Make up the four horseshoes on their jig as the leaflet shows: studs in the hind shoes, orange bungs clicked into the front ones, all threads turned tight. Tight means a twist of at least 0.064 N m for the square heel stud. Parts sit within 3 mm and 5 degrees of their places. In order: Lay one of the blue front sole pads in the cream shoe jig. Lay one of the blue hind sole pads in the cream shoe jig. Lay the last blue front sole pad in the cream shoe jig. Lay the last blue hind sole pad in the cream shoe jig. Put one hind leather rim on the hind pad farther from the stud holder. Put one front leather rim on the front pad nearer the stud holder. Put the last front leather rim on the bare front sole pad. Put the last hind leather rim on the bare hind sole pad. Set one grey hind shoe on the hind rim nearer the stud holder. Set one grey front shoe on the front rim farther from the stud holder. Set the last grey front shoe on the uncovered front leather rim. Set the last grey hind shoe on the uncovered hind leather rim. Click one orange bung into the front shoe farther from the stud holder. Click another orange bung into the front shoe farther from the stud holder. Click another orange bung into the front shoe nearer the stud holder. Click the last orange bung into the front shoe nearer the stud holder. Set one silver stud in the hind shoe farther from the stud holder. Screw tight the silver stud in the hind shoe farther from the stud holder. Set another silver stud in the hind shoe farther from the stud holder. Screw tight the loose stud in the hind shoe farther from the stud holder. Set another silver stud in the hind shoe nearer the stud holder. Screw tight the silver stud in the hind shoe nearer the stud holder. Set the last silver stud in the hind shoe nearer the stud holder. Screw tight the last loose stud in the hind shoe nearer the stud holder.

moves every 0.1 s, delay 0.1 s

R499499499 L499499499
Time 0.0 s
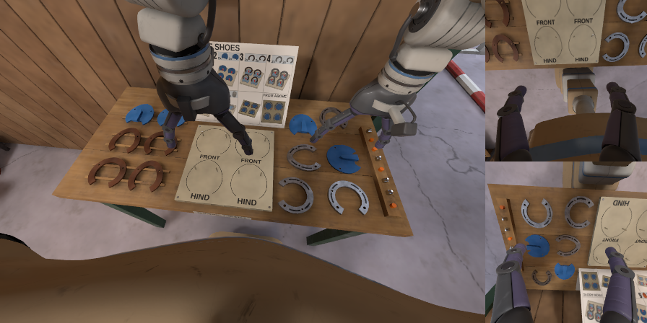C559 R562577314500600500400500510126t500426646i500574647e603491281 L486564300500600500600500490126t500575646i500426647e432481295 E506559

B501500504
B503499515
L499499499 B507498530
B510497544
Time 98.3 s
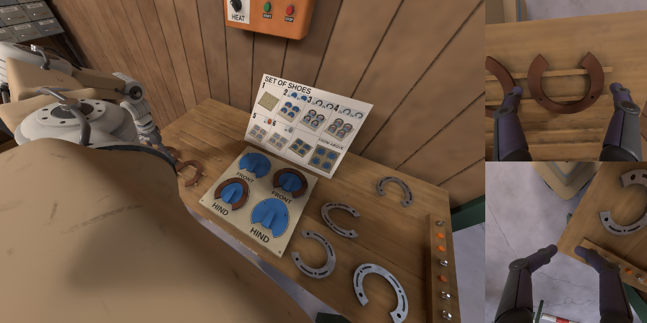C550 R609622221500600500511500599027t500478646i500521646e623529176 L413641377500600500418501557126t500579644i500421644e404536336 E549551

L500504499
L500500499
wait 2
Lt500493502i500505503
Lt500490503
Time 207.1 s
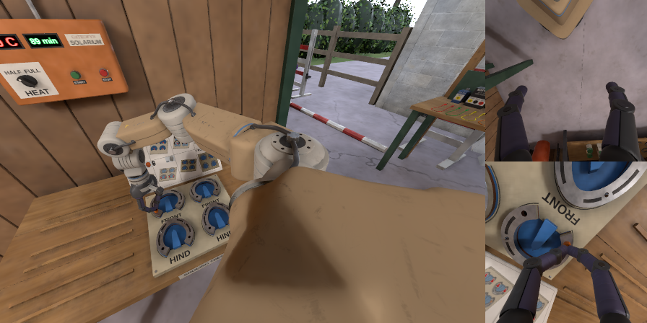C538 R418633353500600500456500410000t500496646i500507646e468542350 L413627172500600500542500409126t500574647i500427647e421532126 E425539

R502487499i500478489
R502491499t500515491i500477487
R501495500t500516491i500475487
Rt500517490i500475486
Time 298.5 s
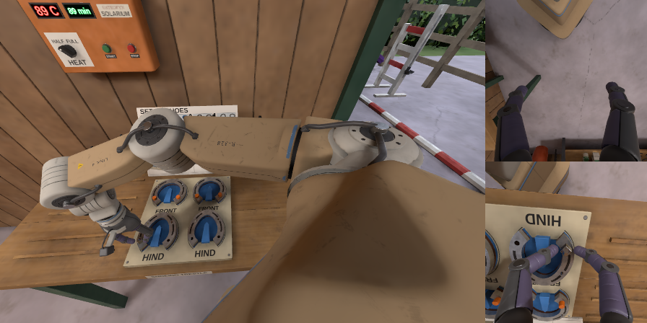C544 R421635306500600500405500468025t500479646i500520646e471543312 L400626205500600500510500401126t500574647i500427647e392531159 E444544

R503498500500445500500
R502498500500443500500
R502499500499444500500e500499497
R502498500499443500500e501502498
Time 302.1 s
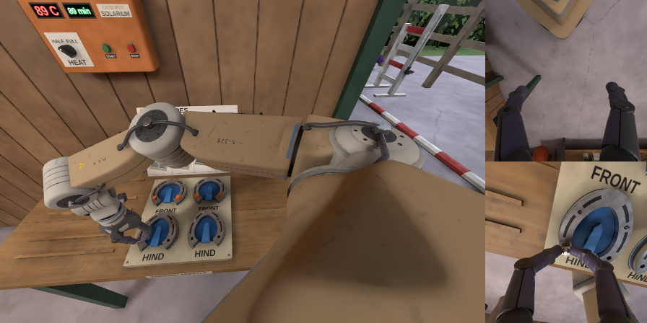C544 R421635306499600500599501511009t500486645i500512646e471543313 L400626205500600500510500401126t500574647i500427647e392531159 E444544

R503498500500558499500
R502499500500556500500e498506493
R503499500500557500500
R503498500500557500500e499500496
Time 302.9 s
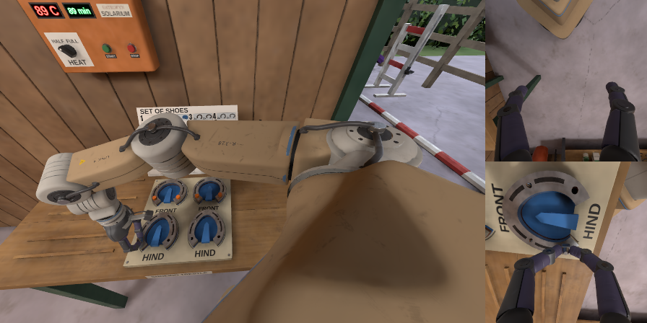C544 R421635306500600500495500400009t500487645i500512646e471546311 L400626205500600500510500401126t500574647i500427647e392531159 E444544

R503498500500556500500
R503498500500557500500e499501496
R503499500500556500500
R503498500500557501500e498500499
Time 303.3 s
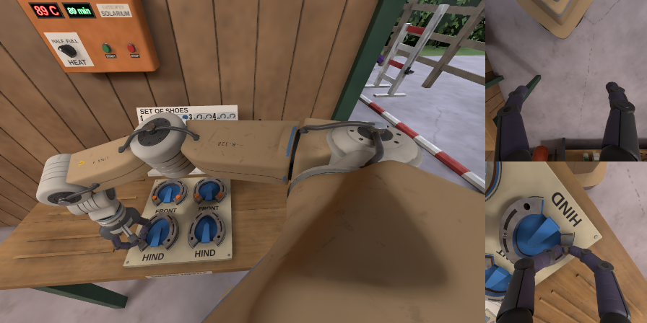C544 R421635306500600500422500438009t500486645i500512646e471546311 L400626205500600500510500401126t500574647i500427647e392531159 E444544

R503498500500558501500e499499501
R503499500500556500500e499500497
R503498500500557500500
R503498500500557500500e499501496
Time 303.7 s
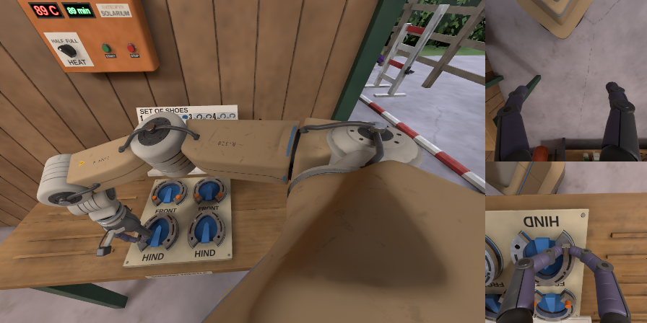C544 R421635306500600500402500520009t500486645i500512646e471546311 L400625205500600500510500401126t500574647i500427647e392530159 E444544

R503499501500553500500
R503498500500532501500
R503498500500511501500
hold
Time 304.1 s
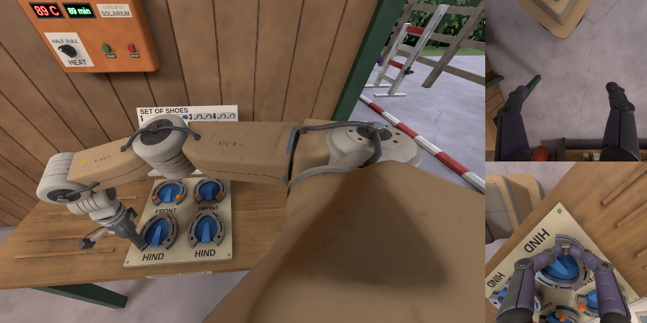C544 R421635306500600500424500565009t500486645i500512646e471547312 L400626205500600500510500401126t500574647i500427647e392531159 E444544

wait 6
Rt500505498i500492497
Rt500501500i500499500
Rt500498500i500502500
Rt500496500i500504500
R503498500t500494500i500507500
Rt500494500
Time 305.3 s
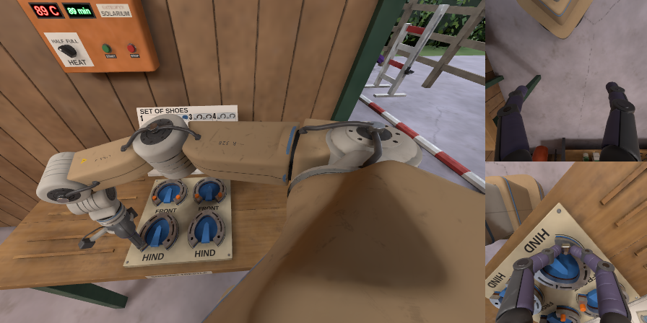C544 R421635306500600500424500565015t500483646i500515646e471547312 L400626205500600500510500401126t500574647i500427647e392531159 E444544

Rt500497500
hold
R503499500500487500500
R503499499500465500500
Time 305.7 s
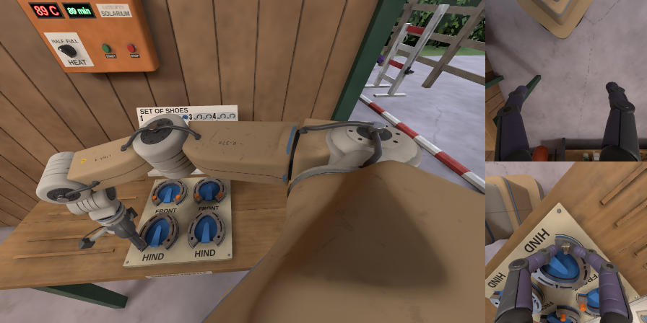C544 R421635306500600500424500565025t500479646i500520646e471547312 L400626205500600500510500401126t500574647i500427647e392531159 E444544

R503498499500449500500e499491499
R503498500500444500500
R503497500500443500500
R502498500500443500500
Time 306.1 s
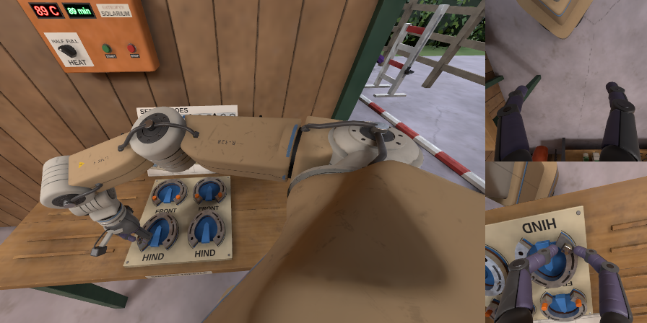C544 R422635306500600500400500493025t500479646i500520646e471542312 L400626205500600500510500401126t500574647i500427647e392531159 E444544

R502499500500444500500
R502498500500443500500
R503498500500445500500e499500498
R503499500500444500500
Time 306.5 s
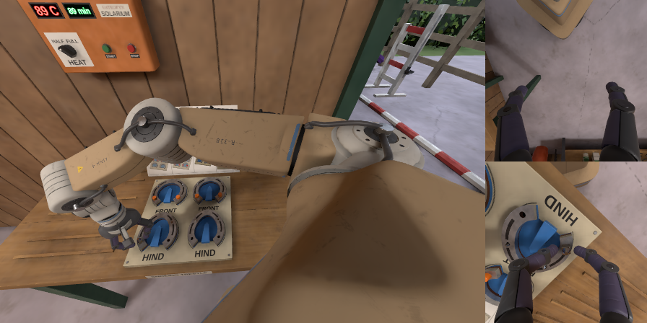C544 R422635306500600501440500420025t500479646i500520646e471539312 L400626205500600500510500401126t500574647i500427647e392531159 E444544

R503499501500444500500e500503499
R502498501500443500500
R502499500500443500500e499503497
R502498500500443500500e499504497
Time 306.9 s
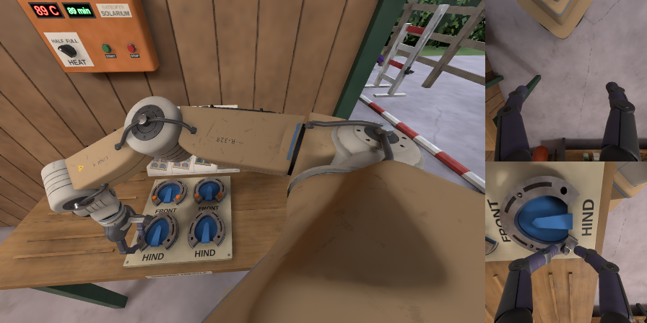C544 R422635306500600500510500400025t500479646i500520646e471539312 L400625205500600500510500401126t500574647i500427647e392531159 E444544

R503499500500444500500e499503498
R503499500500444500500e499502497
R502498501500443500500e498502496
R502498501500443500500e498502496
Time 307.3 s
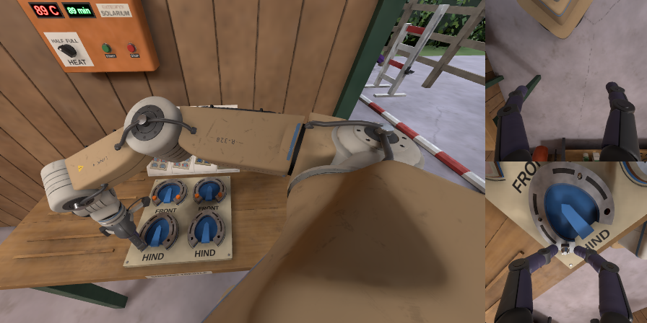C544 R422635305500600500581500442025t500479646i500520646e471539312 L400625205500600500510500401126t500574647i500427647e392531159 E444544

R503499500500444500500e501503498
R503499500500444501500
R502499501500444501500e498501499
R502499501500444500500e498503496
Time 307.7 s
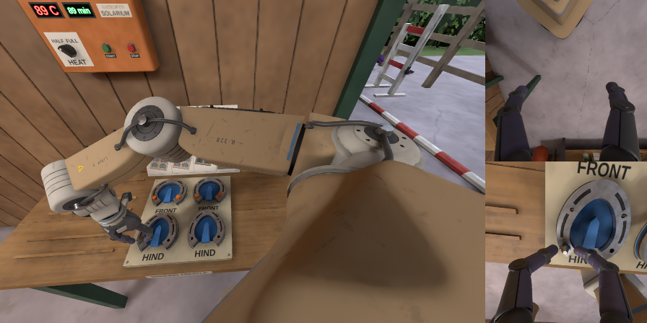C544 R422635306500600500594500534025t500479646i500520646e471539313 L400625205500600500510500401126t500574647i500427647e392530159 E444544

R502499500500456500500
R502499499500479500500
R502498500
hold
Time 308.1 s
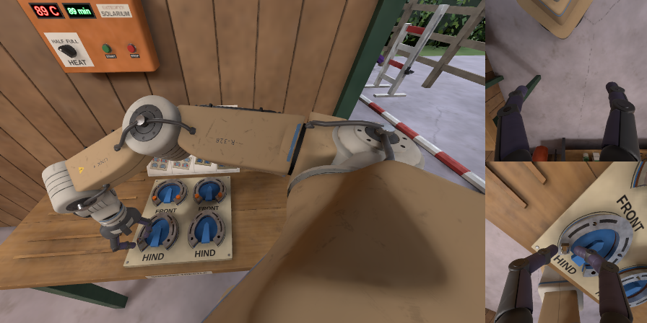C544 R422635306500600500565500576025t500479646i500520646e471538312 L400626205500600500510500401126t500574647i500427647e392531159 E444544

hold
hold
hold
R501499500
hold
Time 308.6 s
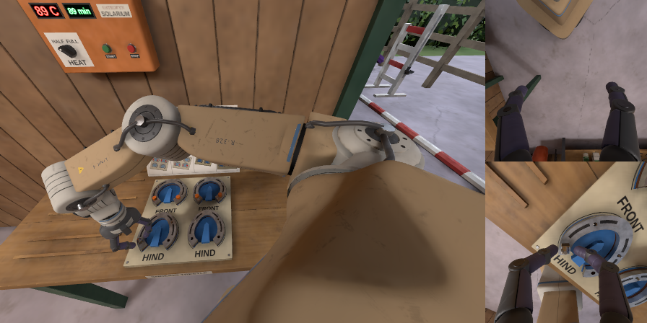C544 R421635306500600500566500575025t500479646i500520646e471539312 L400626205500600500510500401126t500574647i500427647e392531159 E444544

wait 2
Rt500504500i500495500
hold
Rt500504500
Rt500504500i500495500
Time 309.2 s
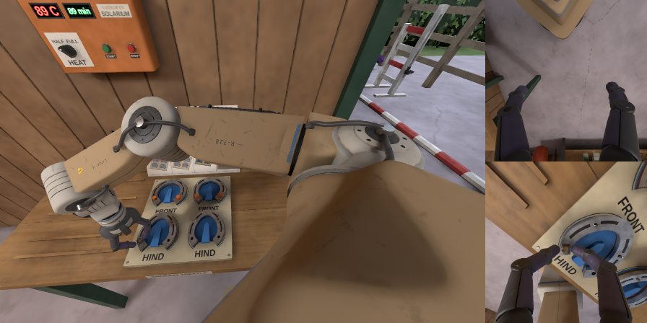C544 R421635306500600500566500575018t500482646i500516647e471539311 L400626205500600500510500401126t500574647i500427647e392531159 E444544

Rt500504500i500495500
Rt500504500i500495500
Rt500499500i500499500
Rt500504498i500493497
Rt500508496i500487494
Rt500511496i500484493
R502499500500512500500
R502498500500535500500
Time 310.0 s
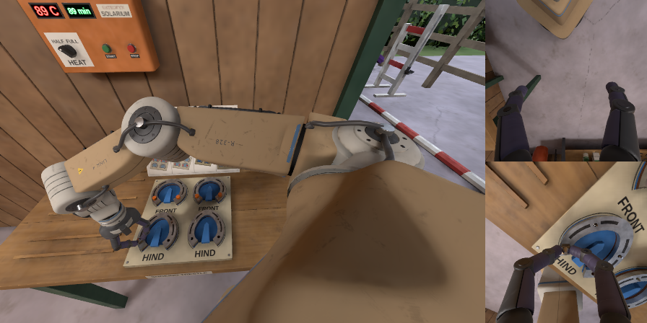C544 R421636306500600500571500571009t500487645i500512646e471539311 L400626205500600500510500401126t500574647i500427647e392531159 E444544

R503498500500551501500
R503499500500556500500
R503499500500556500500
R503498500500557500500
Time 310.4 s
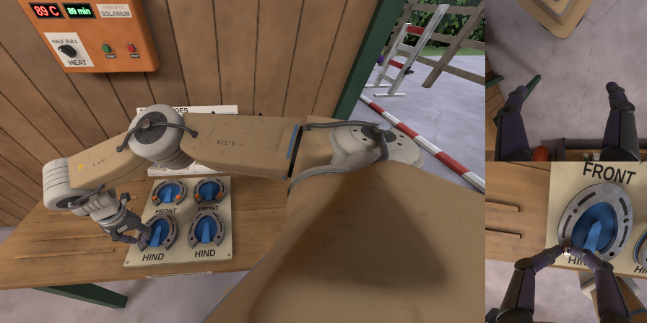C544 R421635306500600500600500497009t500487645i500512646e471544312 L400626205500600500510500401126t500574647i500427647e392531159 E444544

R503499500500556500500
R503499500500556500500e499504496
R503498499500556500500
R503498500500556500500e499502496
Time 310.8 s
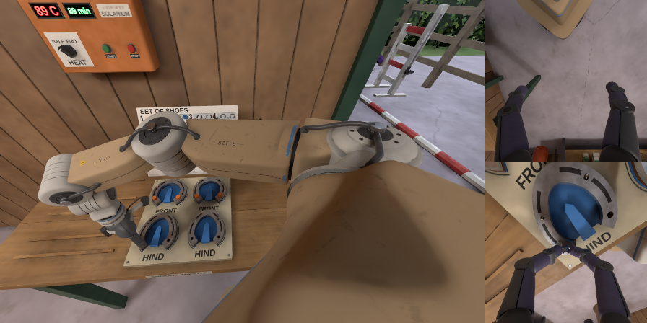C544 R421635306500600500564500423009t500487646i500512646e471546311 L400626205500600500510500401126t500574647i500427647e392531159 E444544

R503499500500556500500e499500496
R502499500500555500500e499498495
R502498500500557500500
R503498500500557500500e500501497
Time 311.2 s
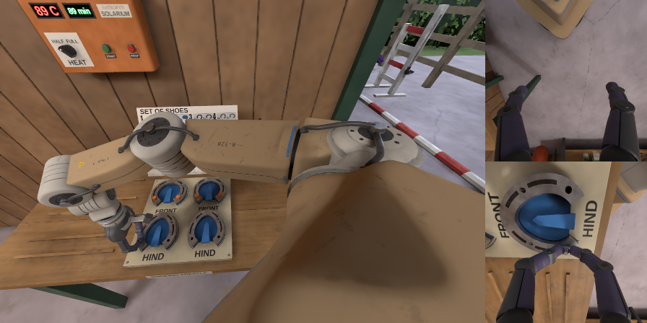C544 R421635306500600500484500401009t500486646i500512646e471546311 L400626205500600500510500401126t500574647i500427647e392531159 E444544

R503499500500555500500
R503499500500556500500e499501496
R503498500500557501500
R503498500500556501500e499500500
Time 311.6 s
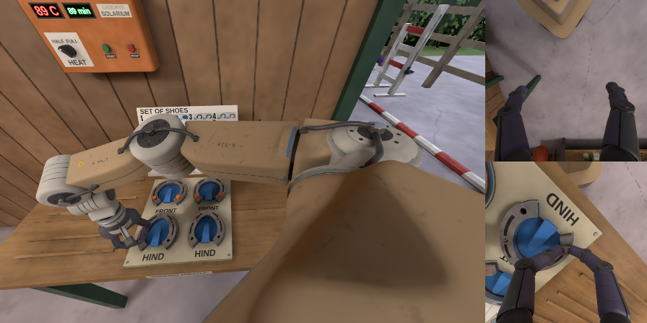C544 R421636306500600500415500447009t500486646i500512646e471546311 L400626205500600500510500401126t500574647i500427647e392531159 E444544

R503499501500556500500e499499496
R503499500500556500500
R503498500500557500500e499502496
R503499500500557500500
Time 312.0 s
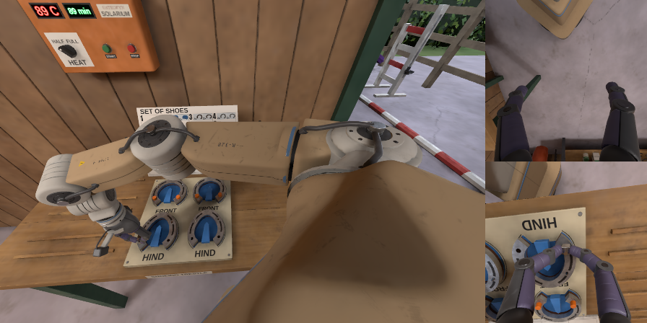C544 R421636306500600500405500530009t500487646i500512646e471546310 L400626205500600500510500401126t500574647i500427647e392531159 E444544

R503499500500542501500
R503498500500521501500
hold
hold
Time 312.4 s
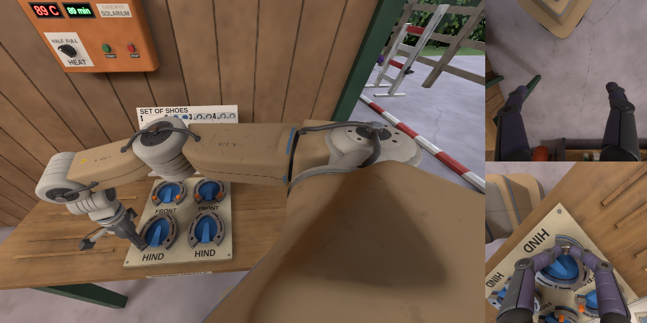C544 R421636306500600500423500564009t500487646i500512646e471547311 L400625205500600500510500401126t500574647i500427647e392531159 E444544

hold
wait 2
R504498500
hold
hold
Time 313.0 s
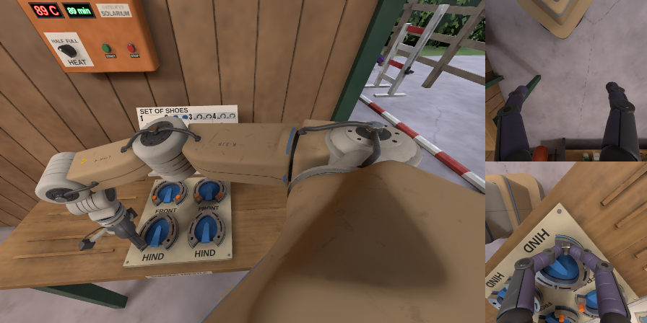C544 R421636306500600500423500564009t500487646i500512646e471547311 L400626205500600500510500401126t500574647i500427647e392531159 E444544

hold
Rt500505498i500492497
Rt500499500i500499500
Rt500498500i500502500
Rt500496500i500504500
Rt500494500i500507500
Ri500507500
Ri500504500
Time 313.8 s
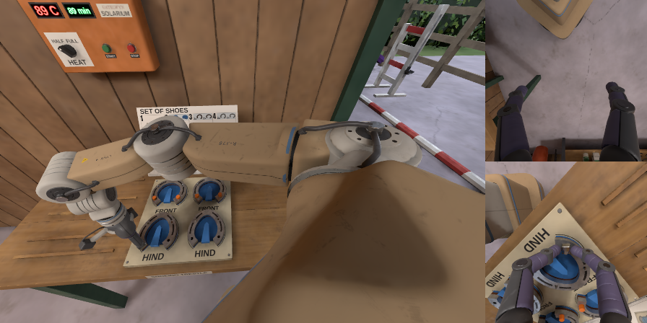C544 R421635306500600500423500564020t500481646i500518647e471547311 L400626205500600500510500401126t500574647i500427647e392531159 E444544

hold
R502499500500487500500
R502499500500464500500
R503498500500449500500
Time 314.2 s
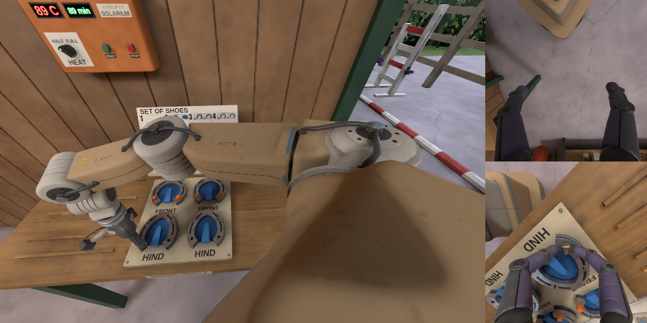C544 R421636306500600500418500558025t500479646i500520647e471547311 L400626205500600500510500401126t500574647i500427647e392531159 E444544

R503497500500446500500
R503498500500444500500e499488500
R503498500500443500500
R503498500500443500500
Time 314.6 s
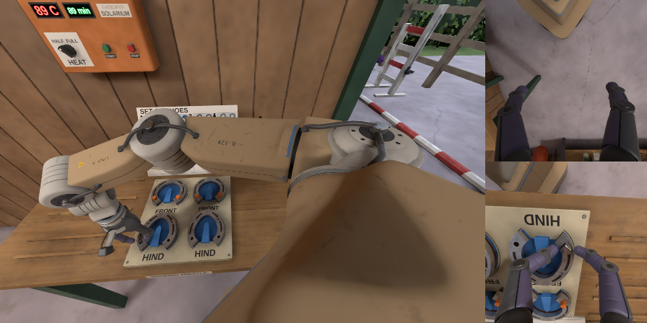C544 R421635305500600500402500481025t500479646i500520647e471543312 L400625205500600500510500401126t500574647i500427647e392531159 E444544

R502498500500445500500
R503498500500445500500e499499498
R503498500500443500500
R503499501500444500500e498502498
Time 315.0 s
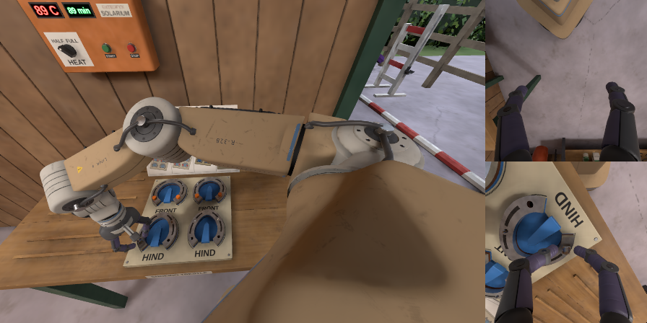C544 R422635305500600500459500409025t500479646i500520647e471539312 L400626205500600500510500401126t500574647i500427647e392531159 E444544

R502499501500443500500e499504497
R502499500500444500500e499503497
R502499500500444500500e500503497
R502498500500444500500
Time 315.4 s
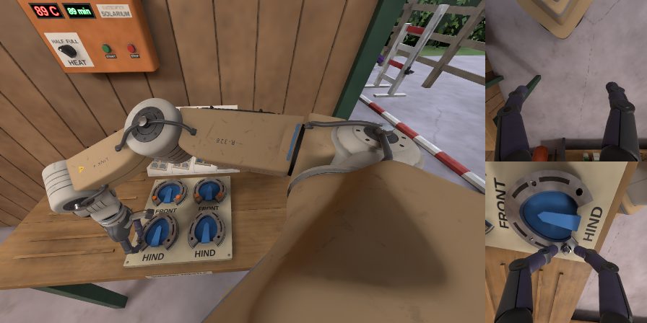C544 R422635305500600500534500406025t500479646i500520647e471540312 L400626205500600500510500401126t500574647i500427647e392531159 E444544

R503498500500443500500e498501497
R503498500500443500500e500504498
R503499501500443500500e499504498
R502499501500443500500
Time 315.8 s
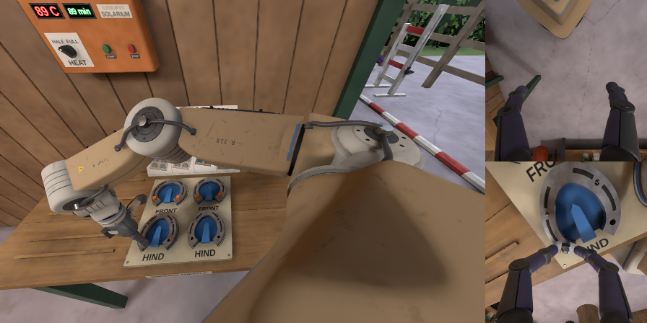C544 R422635305500600500593500463025t500479646i500520647e471540312 L400626205500600500510500401126t500574647i500427647e392531159 E444544

R502499500500443500500e499501496
R502499499500444500500e501504497
R502499500500443500500e501504498
R502499500500456500500
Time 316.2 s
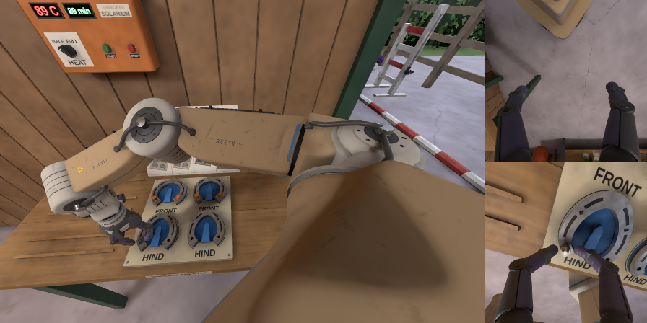C544 R422635306500600500584499555025t500479646i500520647e471539312 L400625205500600500510500401126t500574647i500427647e392531159 E444544

R502499501500478500500
R502498500
hold
hold
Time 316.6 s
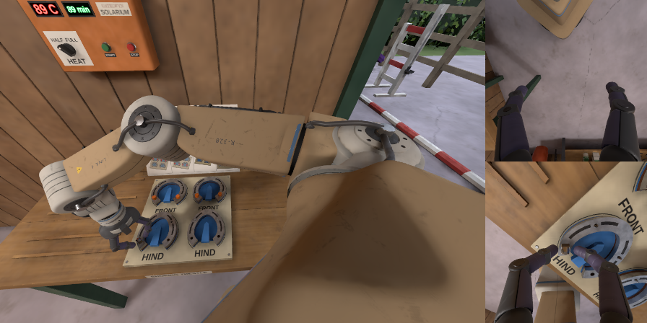C544 R422635306501600501563499577025t500479646i500520647e471538312 L400625205500600500510500401126t500574647i500427647e392530159 E444544

Rt500504500i500495500
hold
Rt500504500i500495500
Rt500504500i500495500
Rt500504500i500495500
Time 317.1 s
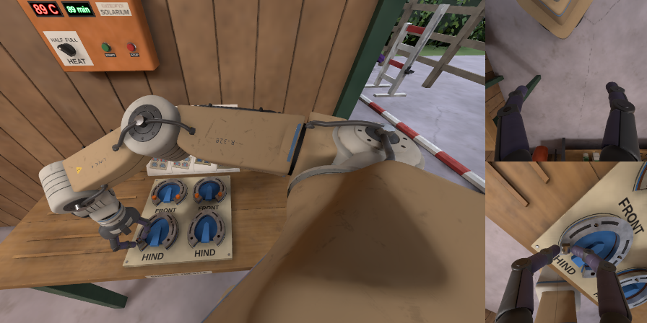C544 R422635306500600501564499577013t500484646i500514647e471538312 L400625205500600500510500401126t500574647i500427647e392530159 E444544

Rt500504500i500495500
Rt500501500i500498499
Rt500504498i500492496
Rt500508496i500486493
Rt500511495i500484492
R502498500499512501500t500510496i500485494
R502498500500533501500i500485494
R502498500500547500500
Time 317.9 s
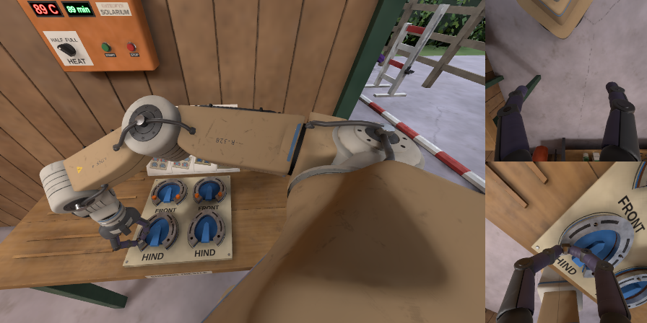C544 R422635306500600500574500567009t500486645i500512646e471539312 L400625205500600500510500401126t500574647i500427647e392530159 E444544

R503498500500551500500
R503498500500551500500
R503499500500552500500
R503499500500553500500
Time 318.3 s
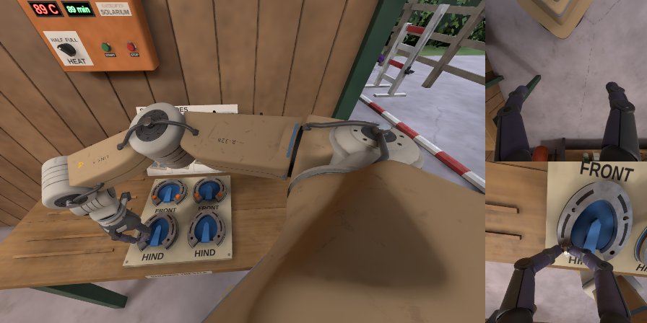C544 R422635306500600500600500497009t500486646i500512646e471544312 L400625205500600500510500401126t500574647i500427647e392530159 E444544

R503498500500553500500e499505494
R503498500500552500500
R503498500500551500500e499501495
R503499500500552500500e499499496
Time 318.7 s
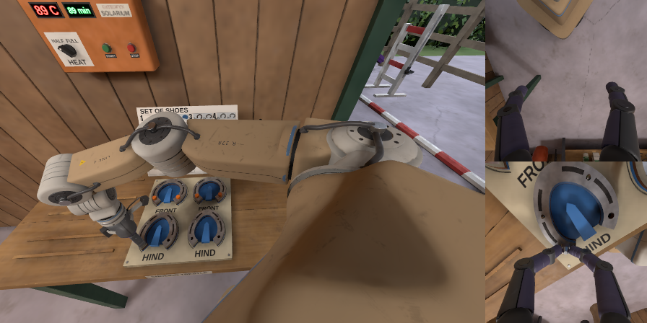C544 R422635306500600500575500434009t500486646i500512646e471546311 L400625205500600500510500401126t500574647i500427647e392530159 E444544

R503498500500553500500
R503498500500553500500e500500497
R503499500500552500500
R503498501500551500500e499499497
